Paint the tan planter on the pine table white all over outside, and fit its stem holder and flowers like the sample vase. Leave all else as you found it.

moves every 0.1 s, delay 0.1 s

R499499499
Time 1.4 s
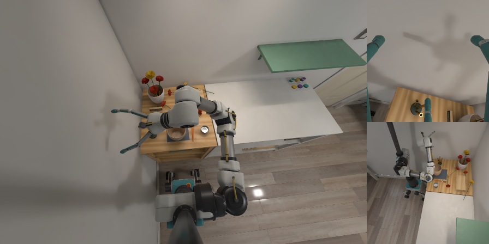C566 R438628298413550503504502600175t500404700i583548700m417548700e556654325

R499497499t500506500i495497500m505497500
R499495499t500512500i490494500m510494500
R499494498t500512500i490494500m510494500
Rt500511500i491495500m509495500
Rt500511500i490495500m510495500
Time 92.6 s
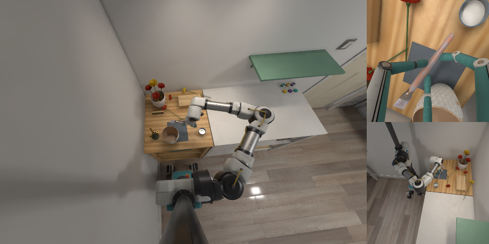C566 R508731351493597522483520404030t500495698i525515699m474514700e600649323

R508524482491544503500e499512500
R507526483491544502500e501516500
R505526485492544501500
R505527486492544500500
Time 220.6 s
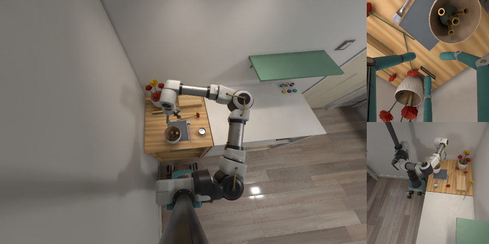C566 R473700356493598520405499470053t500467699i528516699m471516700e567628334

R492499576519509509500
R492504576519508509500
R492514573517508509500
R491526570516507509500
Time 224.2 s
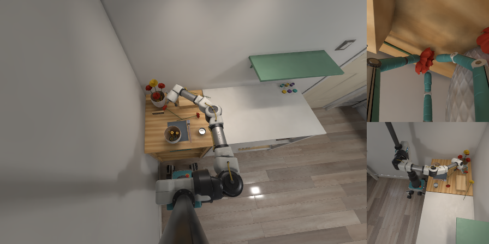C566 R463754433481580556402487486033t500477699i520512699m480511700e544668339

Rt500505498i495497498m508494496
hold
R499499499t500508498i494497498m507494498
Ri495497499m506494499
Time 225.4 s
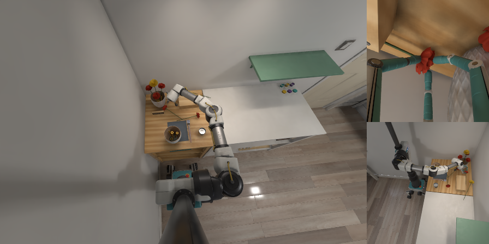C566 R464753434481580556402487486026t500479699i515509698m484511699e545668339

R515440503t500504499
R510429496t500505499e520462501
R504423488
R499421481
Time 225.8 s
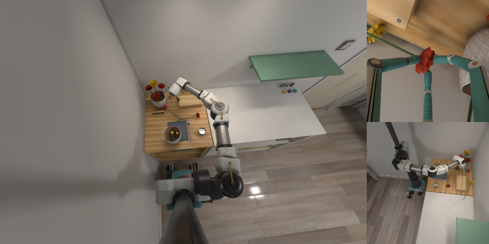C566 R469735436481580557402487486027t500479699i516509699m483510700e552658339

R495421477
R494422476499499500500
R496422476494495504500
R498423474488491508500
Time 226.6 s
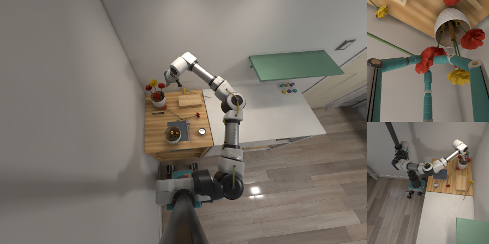C566 R468683419465585539407472478027t500479699i516509699m483510699e563637337

R498458446474480519500
R498470445473480520500t500507498
R498479447473480520500
R498486449472480520500
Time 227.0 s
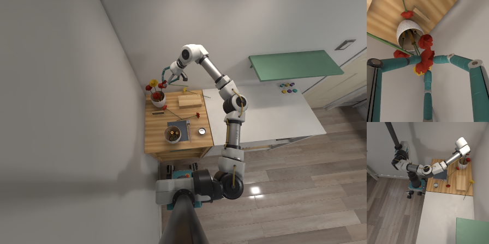C566 R466667399442581503422445471026t500479699i516509698m484510699e566640337

R498491451472480520500
R497495452472479520500
R496501453472479520500
R495508454473480520500
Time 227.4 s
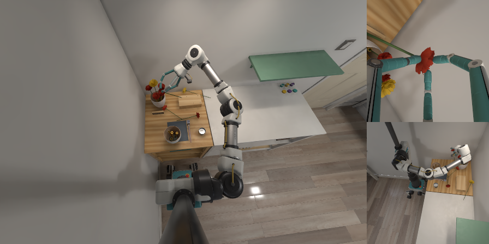C566 R464661379428560464444420478026t500479699i516509698m484510699e565653338

R494520454473480519500
R493531454473480519500
R492540458475481517500
R491544463479484515500
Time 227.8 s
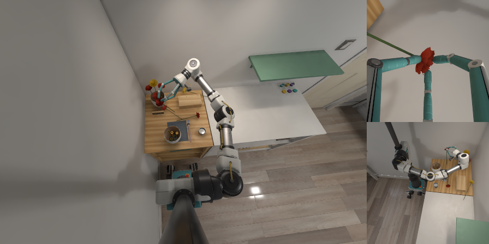C566 R463665361431526433468405496026t500479699i516509698m484510699e559672338

R492538472485488511500
R494528479490492507500
R497516487
R498507493497498501500
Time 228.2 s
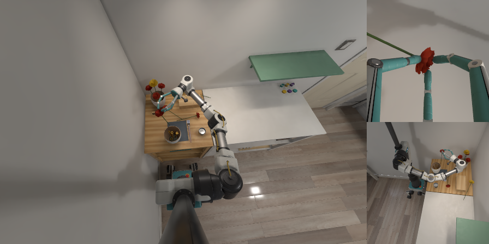C566 R461676350441501420482402513026t500479699i516509698m484509699e553689333

hold
hold
hold
hold
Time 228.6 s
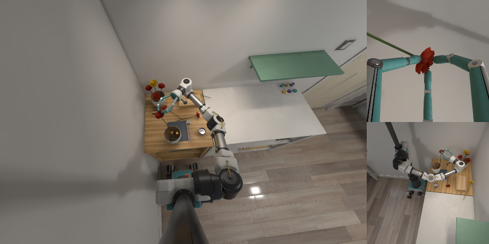C566 R461678349442497419483403515026t500479699i516509698m484509699e552691333

hold
Ri498496499m504493498
R498499498
hold
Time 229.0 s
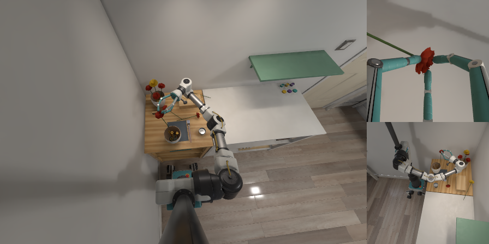C566 R461678349442498419483403515026t500479699i516508698m484509699e552691333

hold
R500501498498501501500
R502504497496501503500
R503506497494502504500
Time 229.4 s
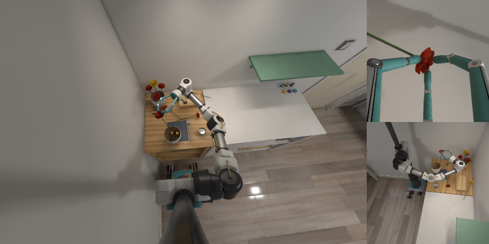C566 R461678349442497419483403515026t500479699i516508698m483509699e552692333

R503507497494502504500
R502508497495502503500
R501508497
R500509497
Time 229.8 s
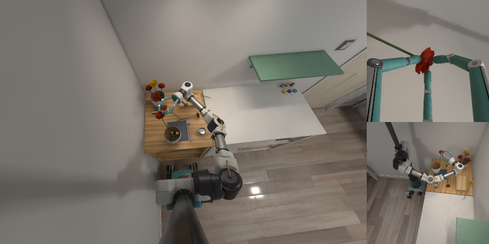C566 R462680348440489420488403522026t500479699i516508698m483509699e554697330

R500508497
R501509497
R501508497
R501509497
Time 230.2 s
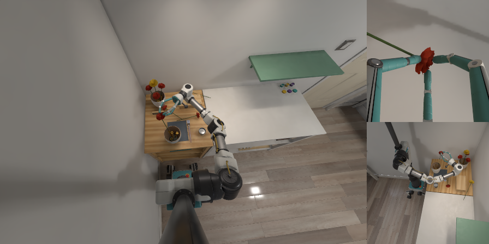C566 R463683348440488421489403523026t500479699i516508698m483509699e555699329

R500509497
R502515496
R503522495
R504529494
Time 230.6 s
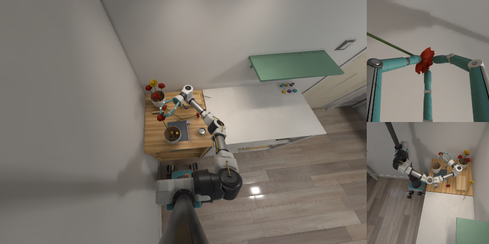C566 R463687347440488421489403523026t500479699i516508698m483509699e555700328

R505532494
R505533494
R505533494
R504528494
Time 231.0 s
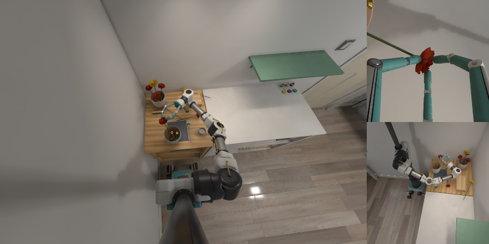C566 R465698346440488421489403523026t500479699i516508698m483509699e556704326

R503520495t500508498i499496499m503494499
R502511496
hold
Rt500505499i500498500m502496499
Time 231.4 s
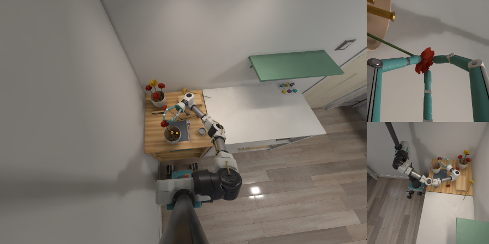C566 R467706344440488421489403523026t500479699i516508698m483509699e556707324

hold
Rt500506499
Rt500505499i500499500m502497499
Rt500502500m501499500
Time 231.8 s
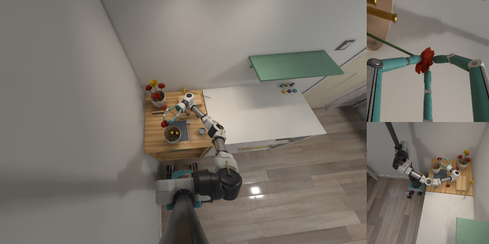C566 R467707344440488421489403523026t500479699i516509699m483509699e556707324

Rt500499500i501500500m499500500
Rt500498500m499500500
Ri502501500m498501500
Rt500498500i503502500m497501500
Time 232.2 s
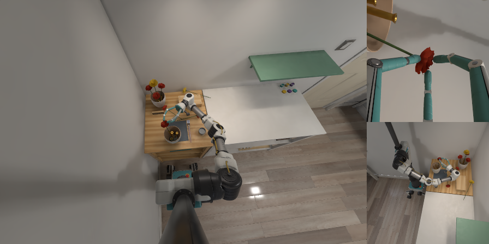C566 R467707344440488421489403523029t500477700i517509699m482510699e556707324

R499499499t500495500i506504500m494503500
Rt500490500i510506500m491505500
Rm492505500
Ri505503501
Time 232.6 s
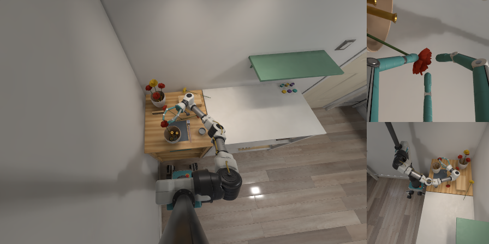C566 R467707345440488421489403523044t500470700i524513699m476514699e556707324

Rt500500499
Rt500501500i501501500
hold
hold
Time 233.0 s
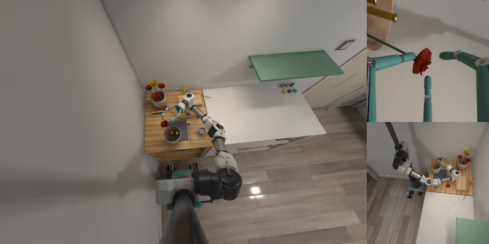C566 R467707345440488421489403523054t500467699i529516700m471517700e556707324

hold
R500499500
R502500503
R510502510504502501500
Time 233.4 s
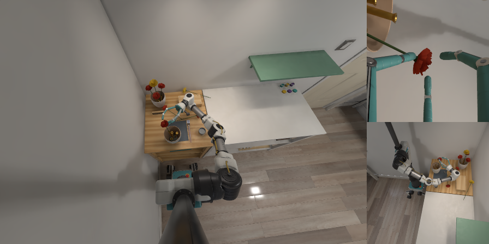C566 R467707345440488421489403523054t500467699i529516699m471517700e556707324

R519504516510505503500
R529507519521509505500
R535509517531513507500
R536510514539514507500
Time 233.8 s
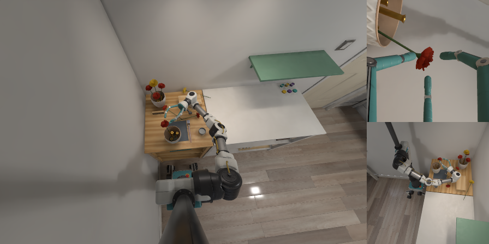C566 R473709350437494423492401514054t500467699i529516699m471517700e560705325

R534510510542513507500
R531509507544510505500
R529509505544508503500
R527509504544505501500
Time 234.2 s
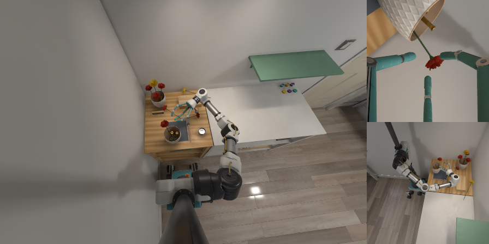C566 R483714355425522438500406467054t500467699i529516699m471517700e580702321

R526509502544503500500
R525509502545501498500
R524509501545499496500
R524509501544497494500
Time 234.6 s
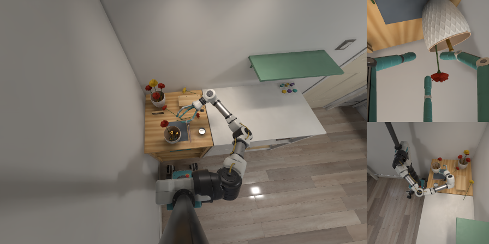C566 R492720358422549461498435424054t500467699i529516699m471517700e598698313

R523509501543495491500
R522510501542494489500
R521510501541493486500
R521510501540491484500
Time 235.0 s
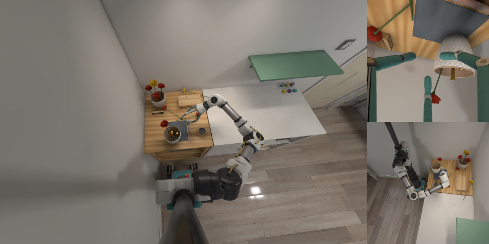C566 R501725361429569489498483402054t500467699i529516699m471517700e611692304

R522511501539490481500
R522512501538489479500
R522513501536489477500
R522514501534488474500
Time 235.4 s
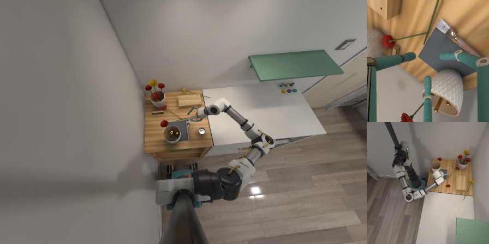C565 R510730364444581518511529405054t500467699i529516699m471517700e620686298

R522515502532488472500
R523517504531488469500
R524519506529489467500
R525522509526490466500
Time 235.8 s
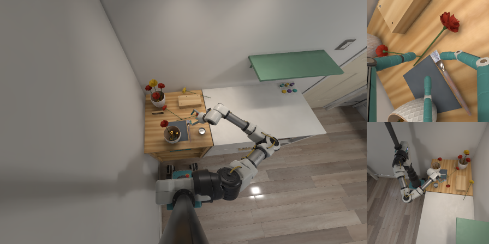C565 R519736367466583545538556426054t500467699i529516699m471517700e623683295

R524524512523491466500
R518524515516494474500
R510520515510496484500
R503513511
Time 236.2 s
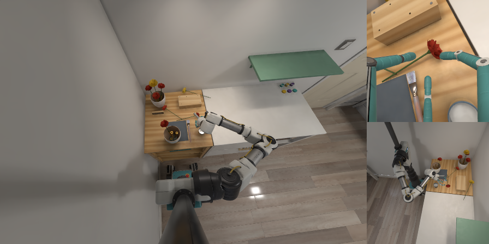C565 R529744372490576565566553448054t500467699i529516699m471517700e621686297

hold
hold
R499499499
hold
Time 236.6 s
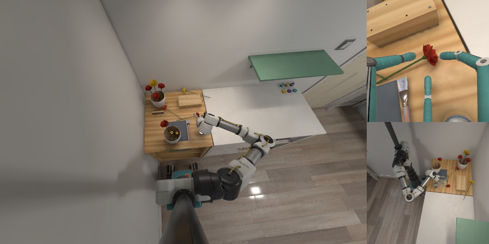C565 R531747375493574567570551451054t500467699i529516699m471517700e619687298

R499500500
R499505505
R498511510
R498515514e495504504
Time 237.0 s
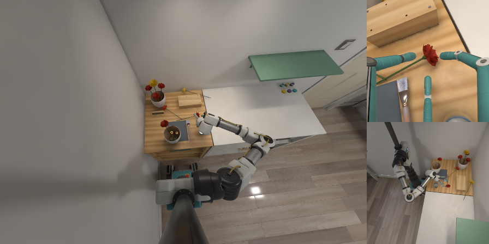C565 R531748376493574567570551451054t500467699i529516699m471517700e619688298

R498516515e494503505
R499513513
R499509510
R499505505
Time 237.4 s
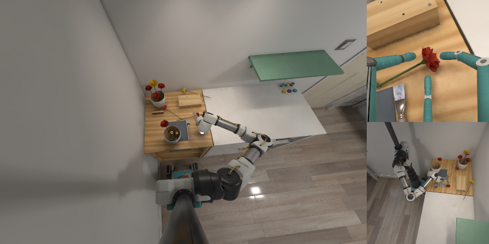C565 R530753381494574567570551450054t500467699i529516699m471517700e617689300

hold
hold
R499499499
hold
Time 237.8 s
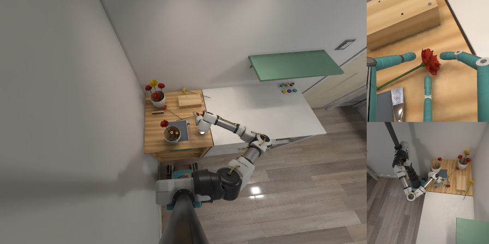C565 R530755382493574567570551451054t500467699i529516699m471517700e617690300

Rt500503500i498499500m502499500
Rt500508500i493496500m507496500
Rt500512500i490494500m510494500
Rt500512500i490495500m510494500
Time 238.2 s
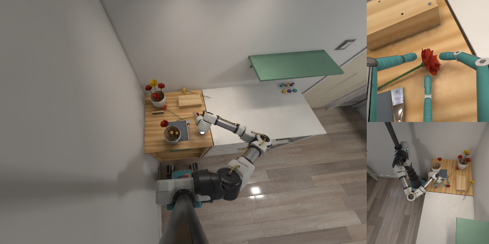C565 R530755382493574567570551451047t500471699i526515699m474515700e617690300

Rt500501500i495497500m505497500
Rt500503498i495497498m504498498
Rt500505498i493496498m505497498
Rt500505498i496497498m504499498
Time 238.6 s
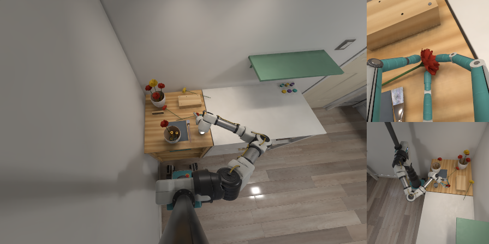C565 R530755382493574567570551451032t500478699i520511700m481510699e617690300

Rt500503499i496497498
Ri495496498
Rt500502500
Rm503500500
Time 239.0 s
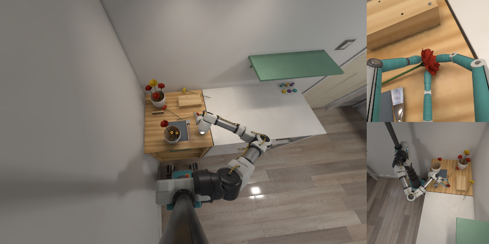C565 R530755382493574567570551451030t500480698i520512699m482510698e617690300

hold
hold
hold
hold
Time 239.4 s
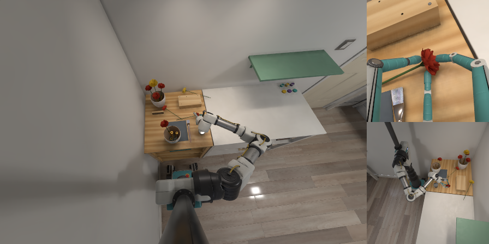C565 R530755382493574567570551451030t500480699i520511699m482510699e617690300

R499498500
hold
hold
hold
